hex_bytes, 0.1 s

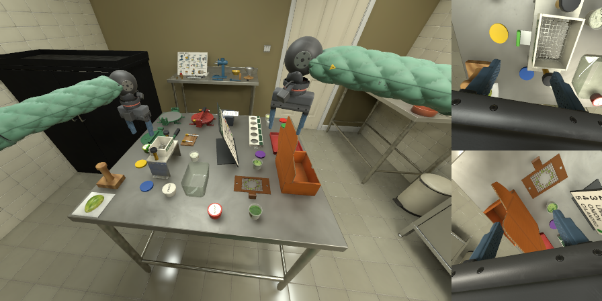R 199 282 471, 0 100 0, -90 1 43, 80. L -371 389 610, 1 100 -1, 97 -1 -23, 80. Base. Camera 611, 0 63 78, 100 0 0

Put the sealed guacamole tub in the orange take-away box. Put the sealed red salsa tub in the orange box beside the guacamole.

8E188088680E7F58CD45D8CA7338147F97FE84845D800800800
